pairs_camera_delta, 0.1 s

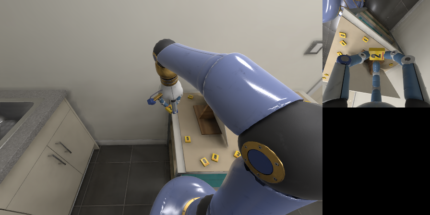R 49 -5 574, 14 59 80, -18 -78 60, 27, tips 0 -25 147, 23 15 146, -10 6 142. Base. Camera 681, 0 -70 -71

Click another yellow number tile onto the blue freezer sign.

position x=+51 y=-36 z=-16 rotation rx=+0.0 ry=+2.7 rz=+2.0 grip=-15 thumb thumb_x=+0 thumb_y=+10 thumb_z=-4 index index_x=-9 index_y=-12 index_z=-5 middle middle_x=+0 middle_y=+0 middle_z=-1 | base forward=+0 left=+0 turn_left=+0.0
